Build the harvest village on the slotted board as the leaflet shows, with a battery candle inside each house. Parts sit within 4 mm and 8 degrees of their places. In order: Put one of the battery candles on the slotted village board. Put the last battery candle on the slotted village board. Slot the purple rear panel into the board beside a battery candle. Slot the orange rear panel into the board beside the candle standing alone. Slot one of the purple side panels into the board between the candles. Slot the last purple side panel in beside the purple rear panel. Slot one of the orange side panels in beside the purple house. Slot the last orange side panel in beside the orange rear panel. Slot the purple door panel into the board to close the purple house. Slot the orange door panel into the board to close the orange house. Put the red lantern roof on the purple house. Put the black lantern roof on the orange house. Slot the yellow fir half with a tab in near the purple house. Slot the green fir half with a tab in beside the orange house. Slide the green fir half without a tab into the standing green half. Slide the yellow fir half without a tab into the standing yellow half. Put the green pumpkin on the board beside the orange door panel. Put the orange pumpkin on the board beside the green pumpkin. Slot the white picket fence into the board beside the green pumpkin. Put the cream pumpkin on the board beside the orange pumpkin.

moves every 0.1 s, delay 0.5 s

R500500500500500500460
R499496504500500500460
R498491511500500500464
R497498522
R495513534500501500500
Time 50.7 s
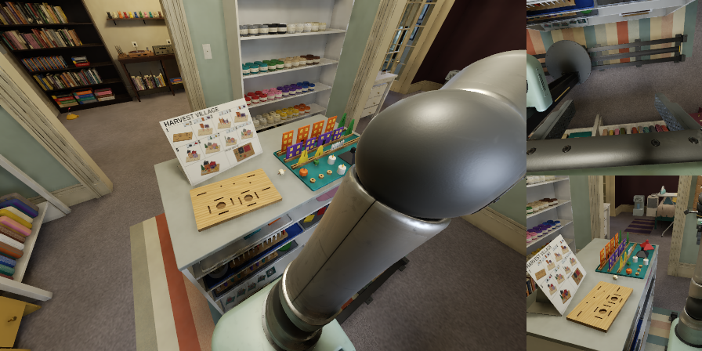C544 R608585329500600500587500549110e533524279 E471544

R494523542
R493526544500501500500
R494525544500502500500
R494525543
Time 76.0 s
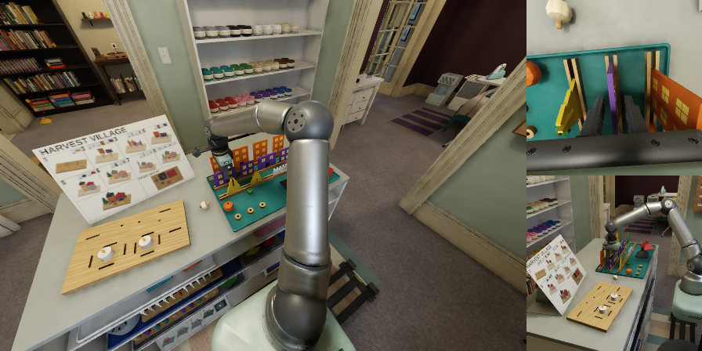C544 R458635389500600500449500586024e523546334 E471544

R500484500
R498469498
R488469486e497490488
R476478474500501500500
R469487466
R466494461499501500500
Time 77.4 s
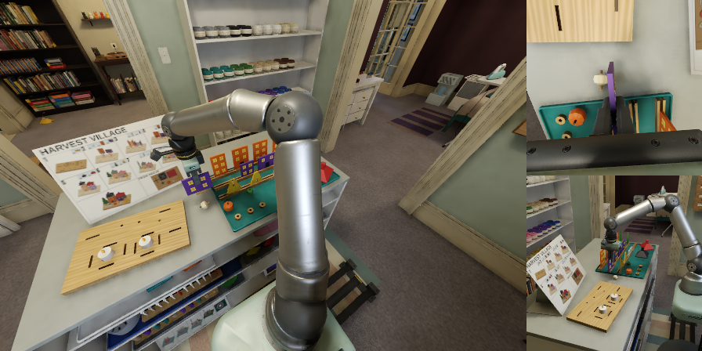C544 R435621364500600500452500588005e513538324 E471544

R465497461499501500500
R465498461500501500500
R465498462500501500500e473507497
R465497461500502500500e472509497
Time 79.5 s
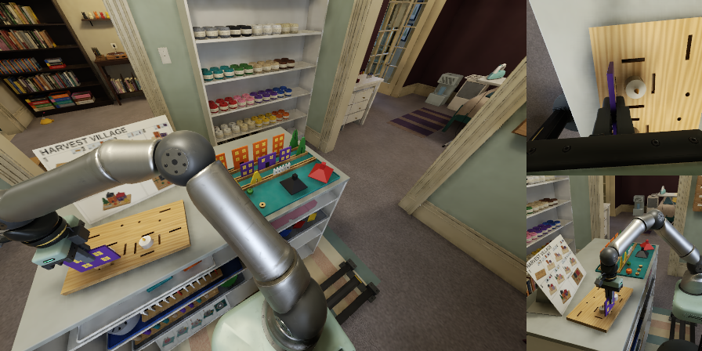C544 R378629300500600500458500591005e465551313 E471544

R500510500
R500506500
hold
hold
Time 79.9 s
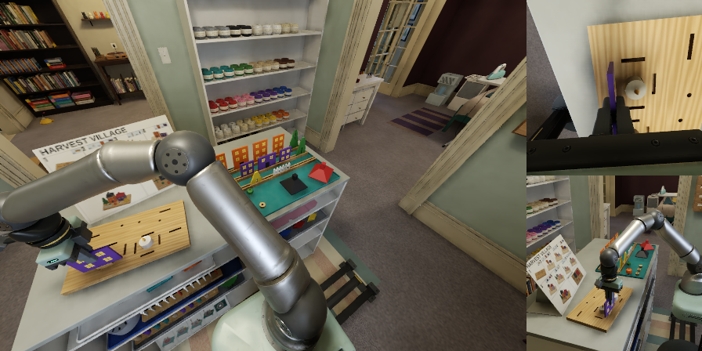C544 R378631300500600500458500591005e465551313 E471544

R500502500500500500510
hold
hold
hold
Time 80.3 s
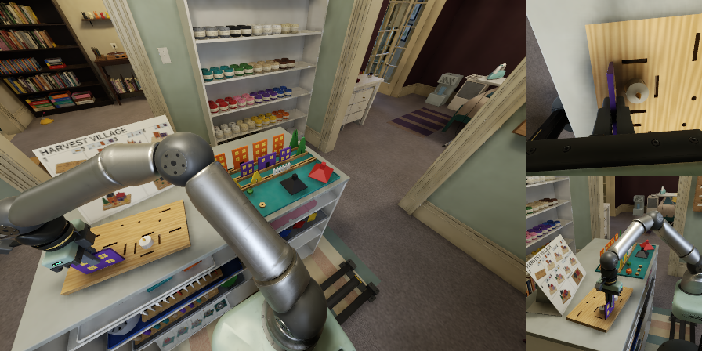C544 R378635300500600500458500591005e464552313 E471544

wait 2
R500490500
R500474500e506494499
R504462504
R510457511
R519463521500500500511
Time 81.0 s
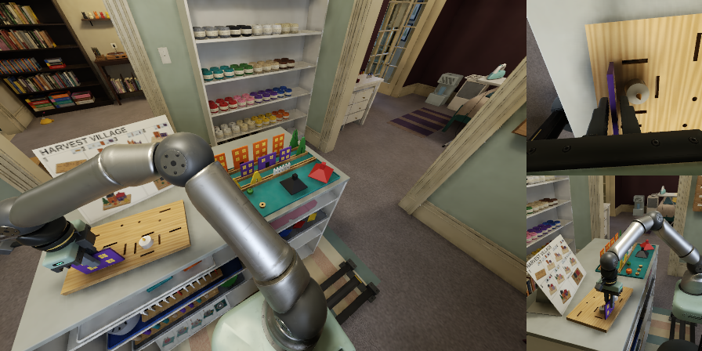C544 R378635300500600500458500591015e464552313 E471544

R528478531
R534491538500499500500
R535496540
R536498540500499499500e532491510
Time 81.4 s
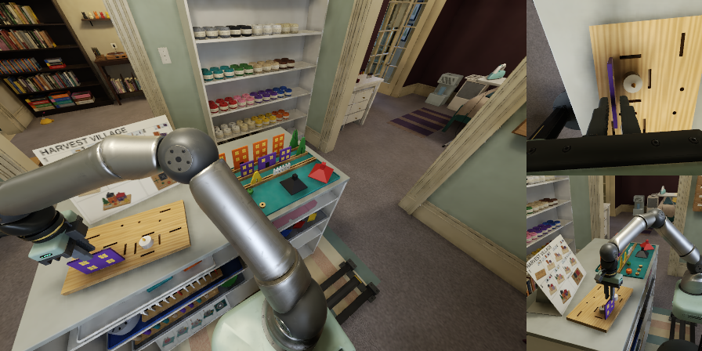C544 R379623301500600500458500591015e467549313 E471544

R536499540500499499500e531493509
R536498540500499500500
R535497539500499500500
R535498540
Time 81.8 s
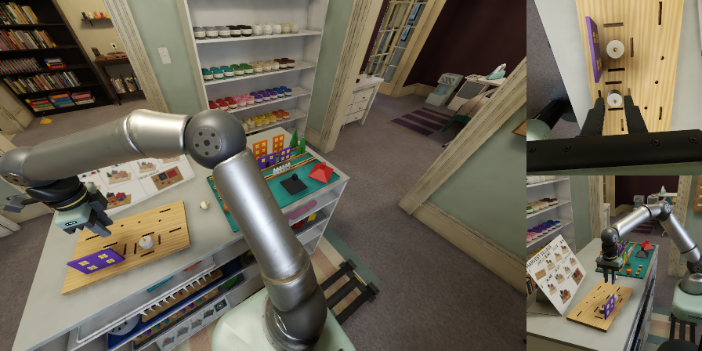C544 R392614316499600500457499590026e480542314 E471544

R536498540500499499500
R536498540
R536498540500499500500e523500506
R536498540500499500500
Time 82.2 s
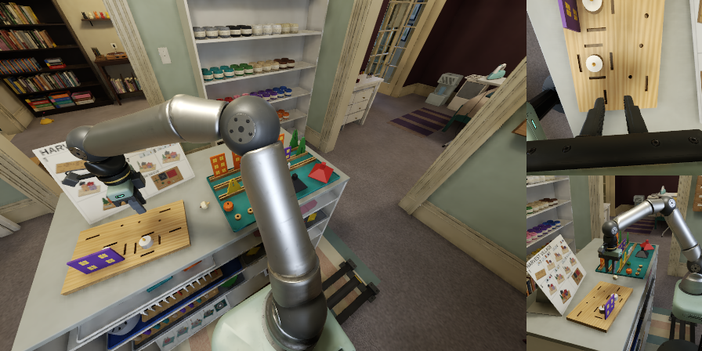C544 R408613333499600500456499590026e494538317 E471544

R536498540500499500500
R535498539
R535498540500499499500
R536498540
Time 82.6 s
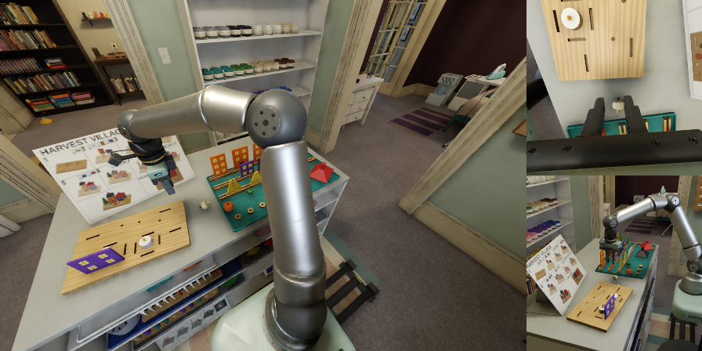C544 R424612351500600500455500589026e505536318 E471544

R535498540500499500500
R536498540e517509513
R536499540501499500500e516511515
R536498540
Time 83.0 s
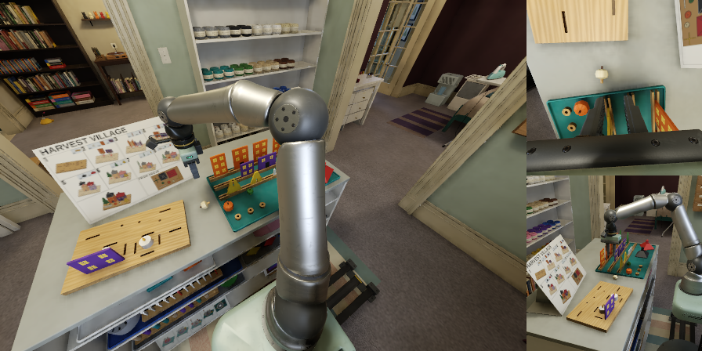C544 R440611369499600500453500588026e514536320 E471544

R535497539500499500500
R535498540500499500500
R535499540
R536498540500499499500
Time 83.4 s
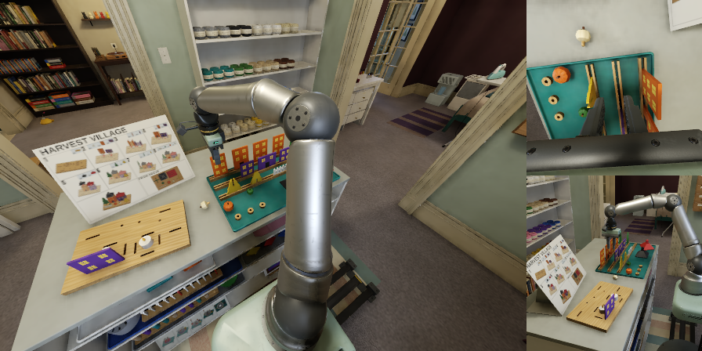C544 R456610387499600500452500588026e521539325 E471544

R536498540
R535499540501499500500
R535498539501499500500
R530502534
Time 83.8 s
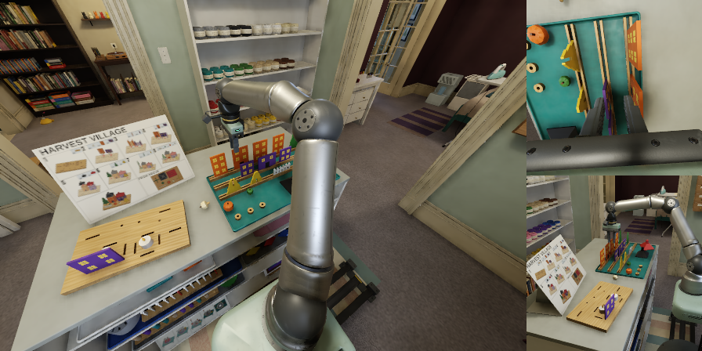C544 R472609405499600500451500587026e527545332 E471544

R519508523500499500500
R511509512
hold
hold
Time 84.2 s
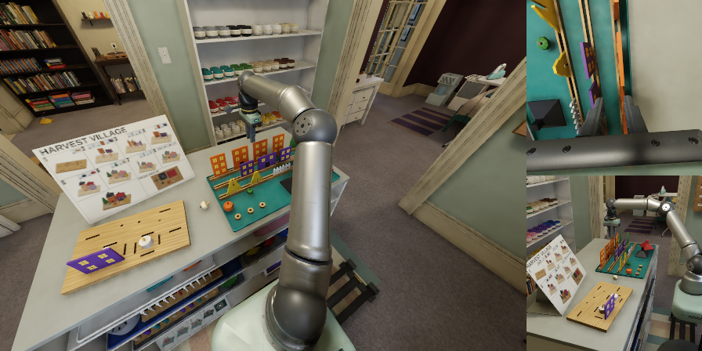C544 R488608422499600500449500586026e529553341 E471544

hold
hold
R500513499e508502501
R501527499
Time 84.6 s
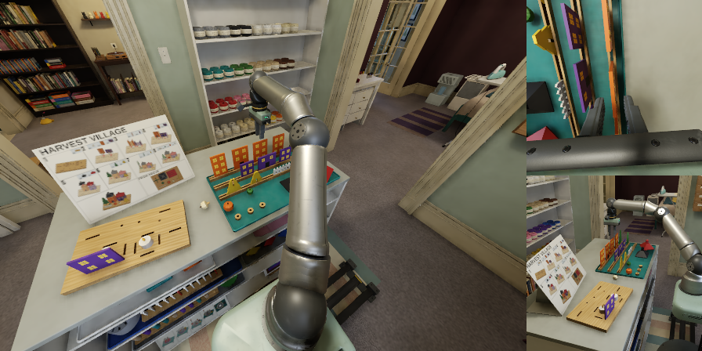C544 R496611431499600499449500586026e529561347 E471544

R502536500
R500537499
R500532499
R500524500
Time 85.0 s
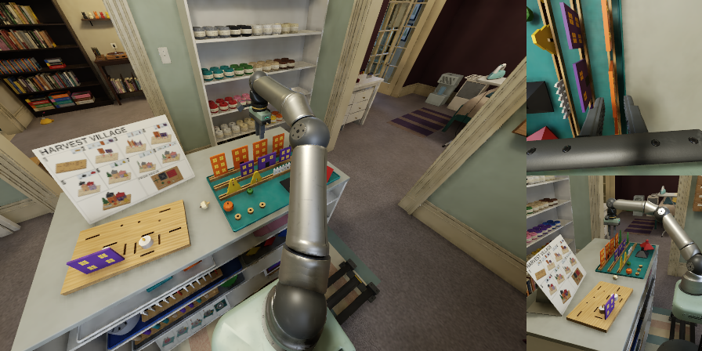C544 R496611431500600500449500586026e529561347 E471544

R500512500501500500500
R500503500
hold
hold
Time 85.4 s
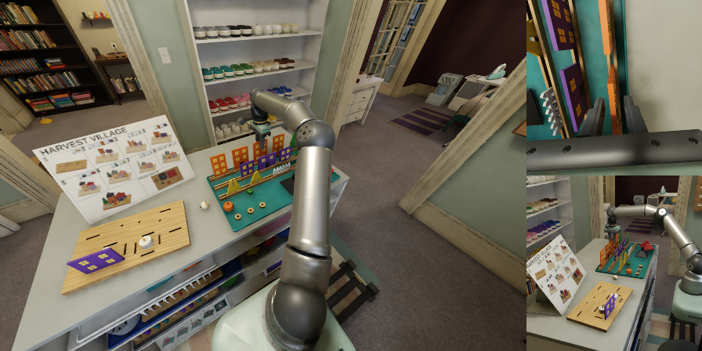C544 R496627431500600500449500586026e533563348 E471544

R500500500500500500474
hold
hold
hold
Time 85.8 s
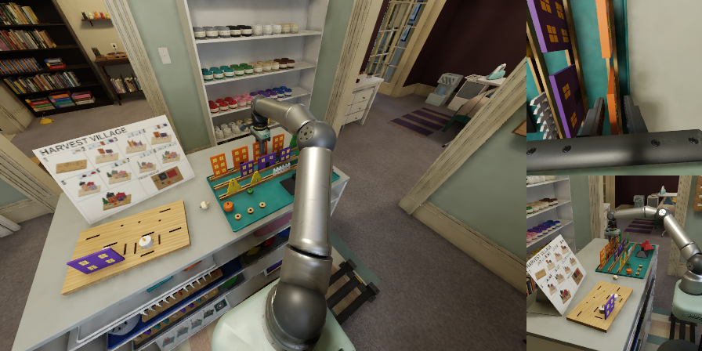C544 R496632431500600500449499586026e534564349 E471544

hold
hold
R500484500
R500466500
R500455500
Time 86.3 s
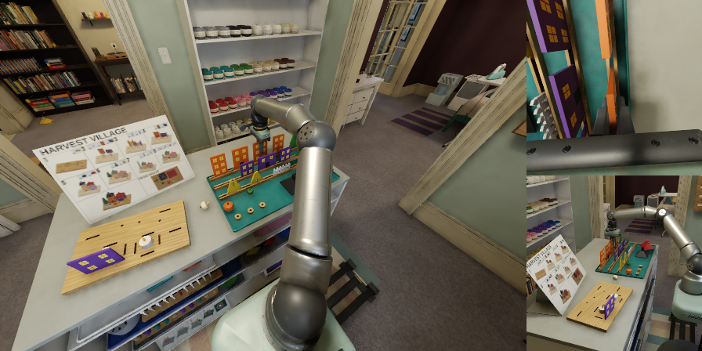C544 R496632431500600500449500586005e534564349 E471544

R500452500
R500449500
R498450498
R491462488e491492495
R483475477500501500500e500483486
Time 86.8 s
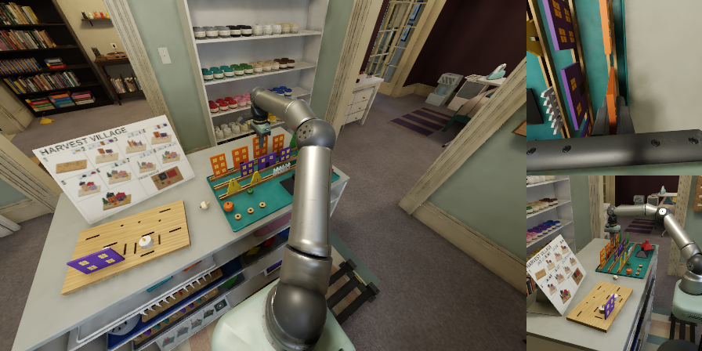C544 R496622431500600501449499586005e533562348 E471544

R477490467e505475480
R471502462500501500500e506474475
R470508459499501500500e504476475
R470508459499501500500e501478476
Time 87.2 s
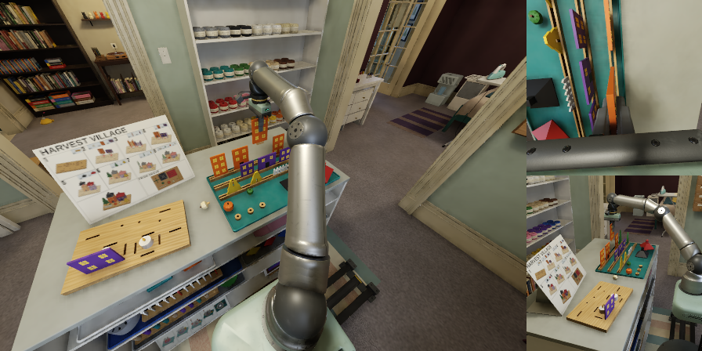C544 R495600430499600501449499586005e527559346 E471544

R469507459500501500500e498480477
R469507459500501500500
R470508460
R470508460499501501500
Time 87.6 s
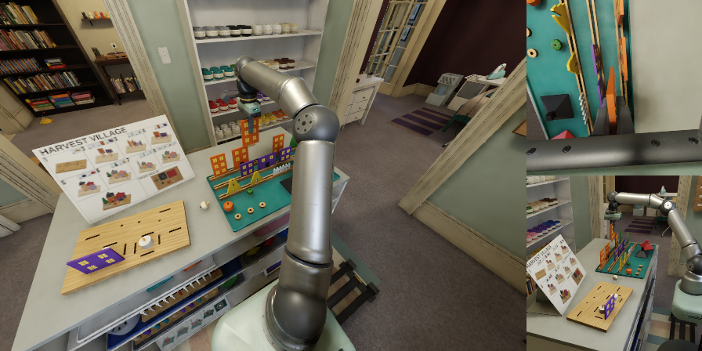C544 R484597415500600501450499587005e528550338 E471544

R470507459499502501500
R470507459
R469508460500501500500
R469508460e490493487
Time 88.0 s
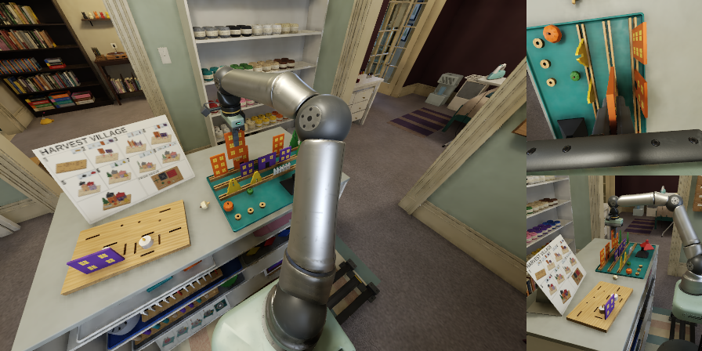C544 R471601396500600501451499587005e528541327 E471544

R470507459500501500500
R470507459
R469507460499501500500
R470508460
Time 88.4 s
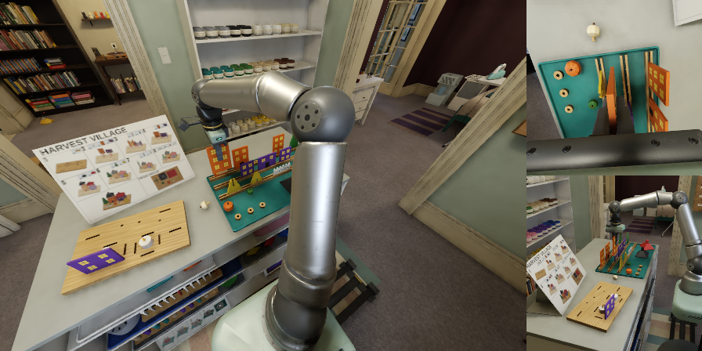C544 R457604378500600500453499588005e523535318 E471544

R470508460500501500500
R470508459
R470508460500501501500
R470508460e485502502
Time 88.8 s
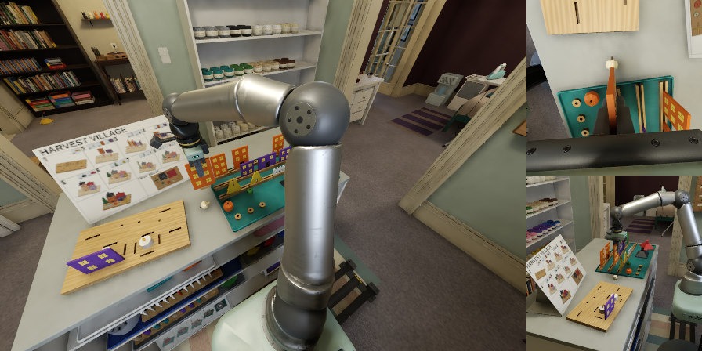C544 R443608360500600501454500589005e518531312 E471544

R469507459499501500500
R469508460
R470508460500501500500
R471508461
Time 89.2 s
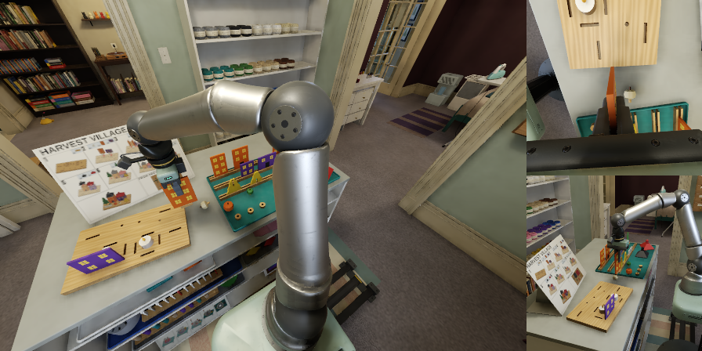C544 R430612342500600501456500590005e511530309 E471544

R473512465500501501500
R478517471
R488519483
R496519495
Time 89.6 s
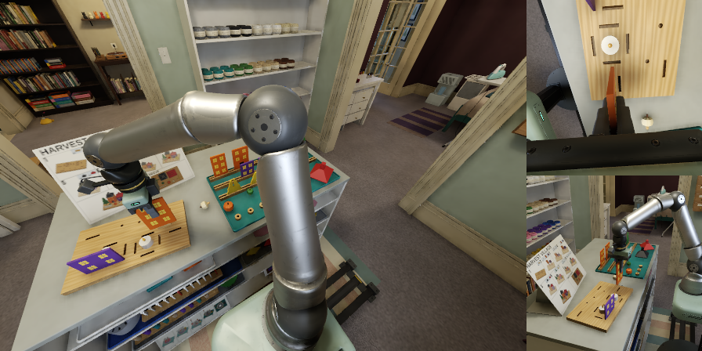C544 R416615324500600500457500590005e503532310 E471544

R500511500
hold
R501500500
hold
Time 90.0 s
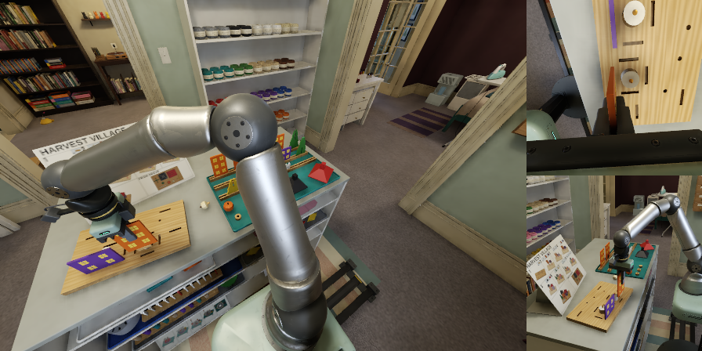C544 R406622310500600500458500591005e493535310 E471544

hold
hold
R500502500
R500505500
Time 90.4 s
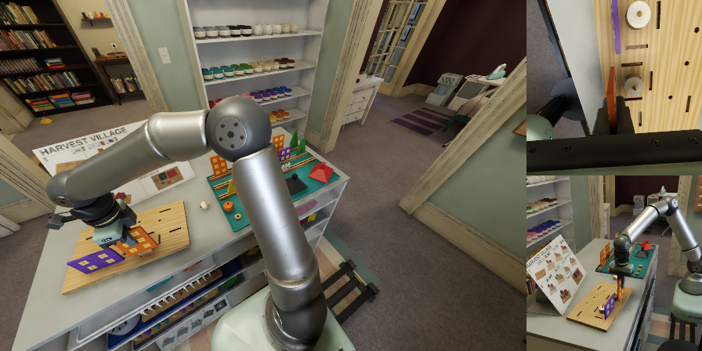C544 R405626310499600500458500591005e490536311 E471544

R500507500
R500507500
R500508500
R500509500
R500506500
R500502500
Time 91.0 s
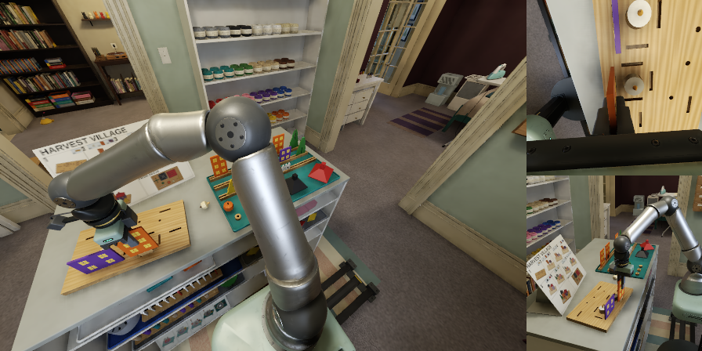C544 R405627310500600500458500591005e490536312 E471544

hold
hold
R500500500500500500510
hold
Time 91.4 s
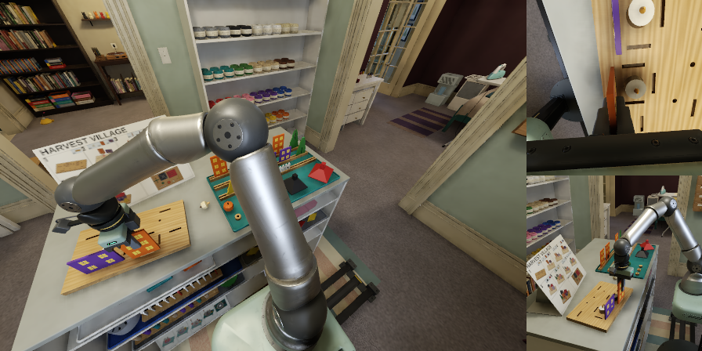C544 R405630310499600500458500591005e489537313 E471544

hold
hold
R500491500
R500476500e507496496
R500462500e510493493
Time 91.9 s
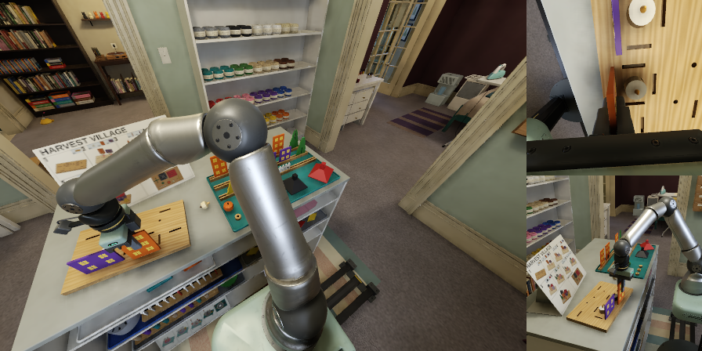C544 R405631310500600500458500591014e489537313 E471544

R500453501
R506457507500500500511
R518469517
R528483528
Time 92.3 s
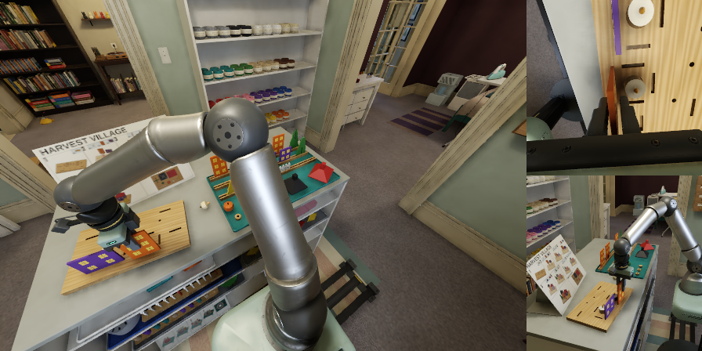C544 R405628309500600500458500591015e489537312 E471544

R533495533500499499500
R535503535
R536504536500499500500e523495494
R537503536500499500500
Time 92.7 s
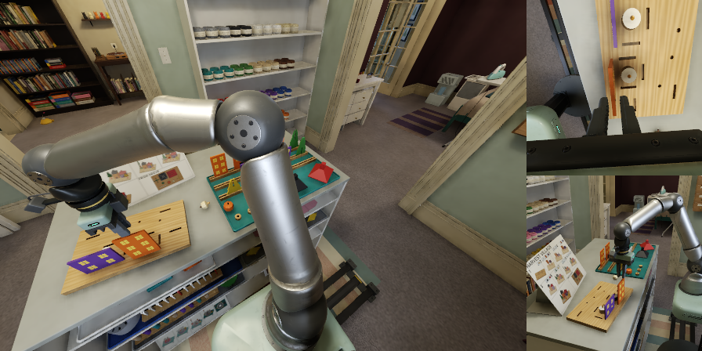C544 R407610312499600500458499591015e495533308 E471544

R537504537
R536504536500499500500
R536504536
R536504536500499499500
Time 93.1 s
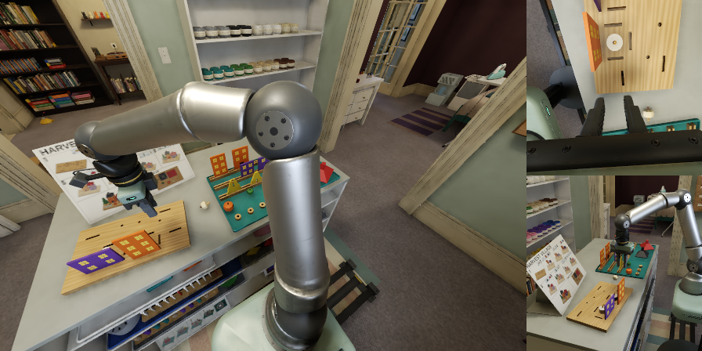C544 R422608326500600500457500590026e506529303 E471544

R536503536500499499500
R536503536500499500500e515502507
R537504536e516503510
R536504537501499500500e515504512
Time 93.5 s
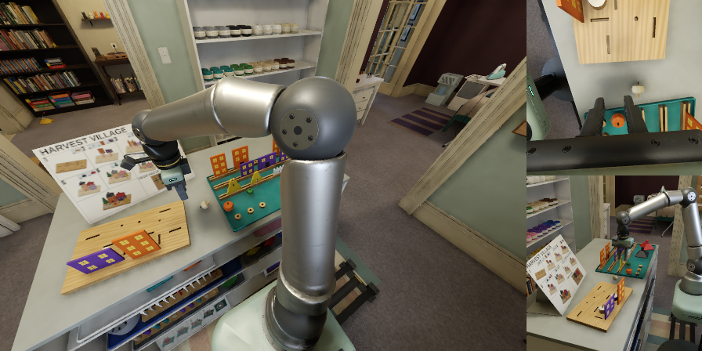C544 R439609343499600500456500590026e514527300 E471544

R536503537
R536504536500499499500
R536504536
R536504536500499500500
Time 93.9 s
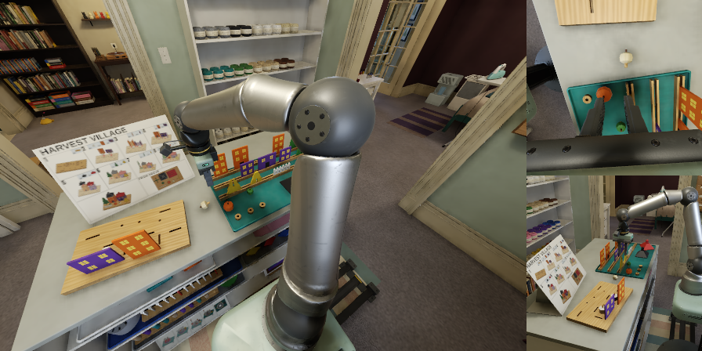C544 R455611359499600499454500589026e520527302 E471544

R537503536
R536504536501499500500
R536504536
R536503536500499500500e517516521
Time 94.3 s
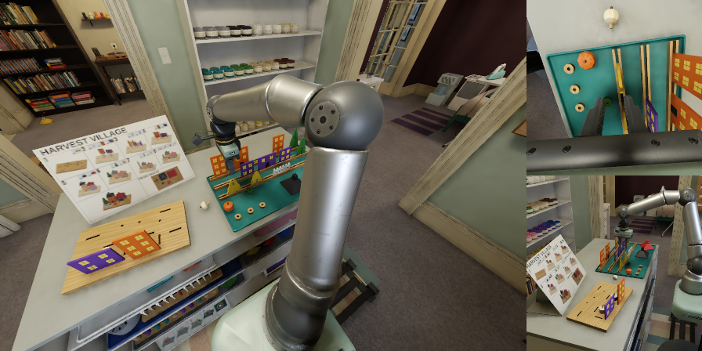C544 R471613375500600500453500588026e527530308 E471544

R536504536e517518522
R536504537500499499500e514519521
R536503536501499499500e512519521
R536504536501499500500
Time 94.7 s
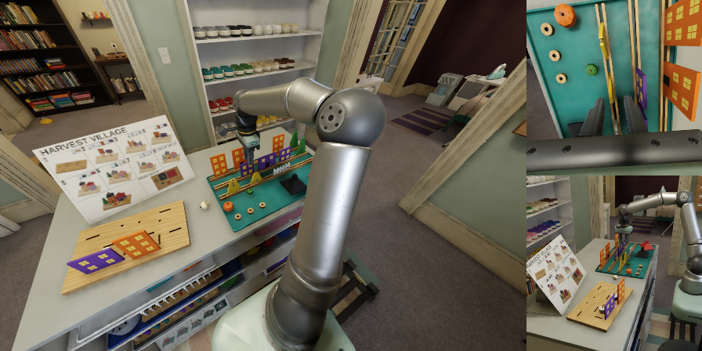C544 R487614391499600500452500588026e534535316 E471544

R537504536
R535504536500499500500
R535504536
R530507530
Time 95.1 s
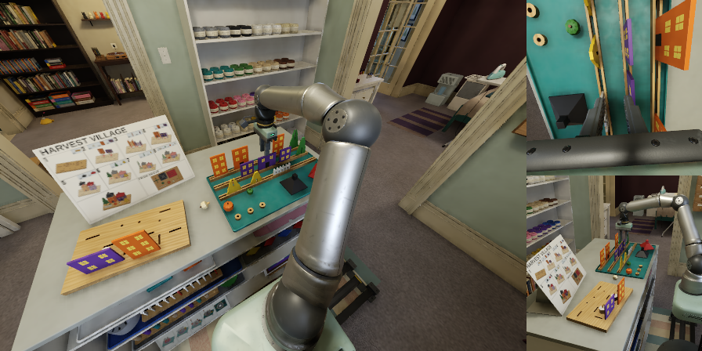C544 R503615407500600499450500587026e541542326 E471544

R520511520501499499500
R510510510
hold
R501501501
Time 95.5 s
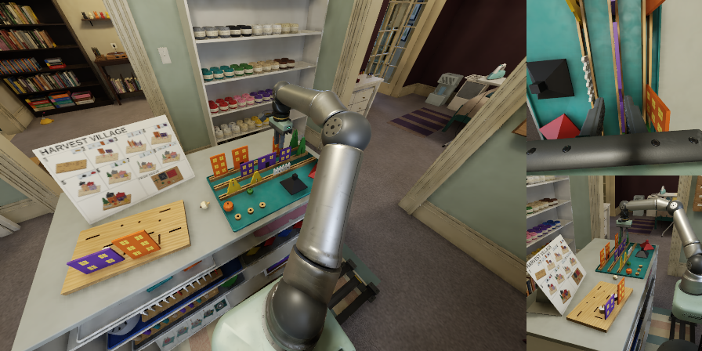C544 R519617423499600499449500586026e545552336 E471544

hold
hold
R500516498
R501531497500501501500
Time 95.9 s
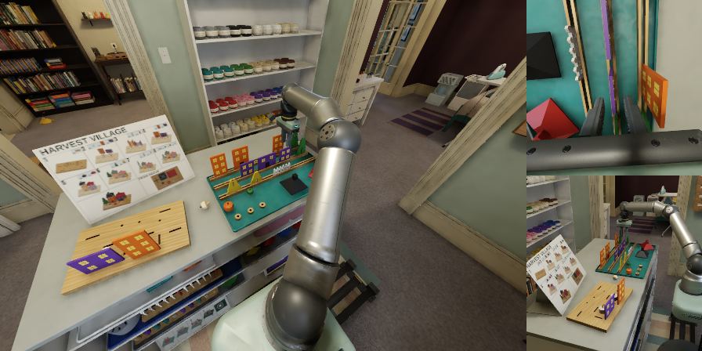C544 R527621431500600500448500586026e546560342 E471544

R501535498
R500528500e508509504
R500516500
hold
hold
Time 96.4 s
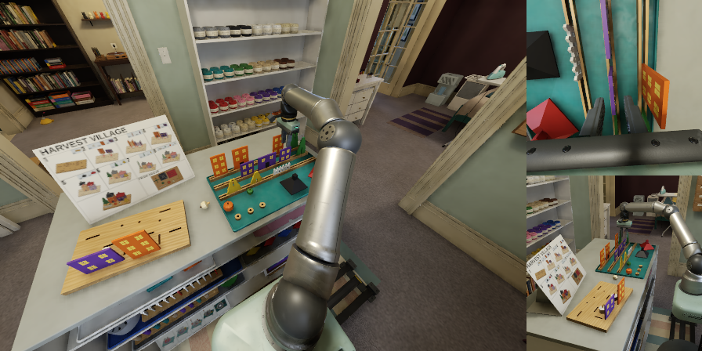C544 R527624431500600500448500586026e547561343 E471544

hold
R500500500500500500474
hold
hold
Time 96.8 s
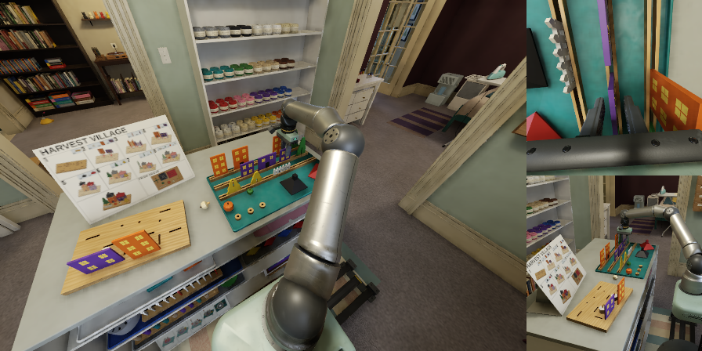C544 R528636430499600500449500586026e550564344 E471544

hold
hold
hold
R500483500
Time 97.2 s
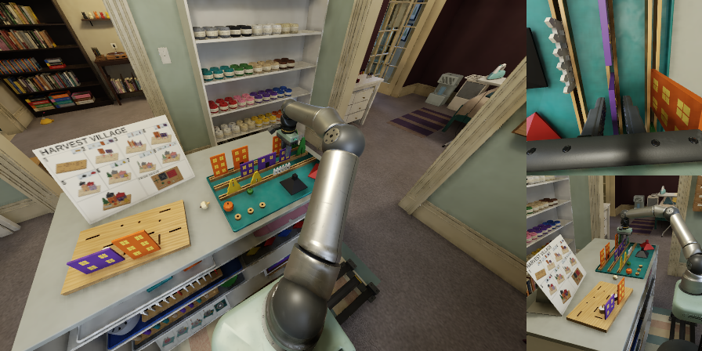C544 R528636430499600500449500586009e550564344 E471544

R500465500
R499454499
R497452498
R490458492
R482468485500503500500
R475483479499509500500
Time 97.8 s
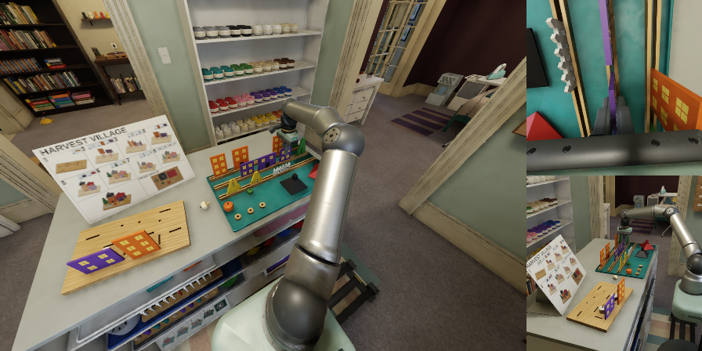C544 R528633430499600500449500586005e549563343 E471544

R470493476499513500500
R464498472500514500500e492479480
R460499468500514500500e491479478
R459499466500514500500
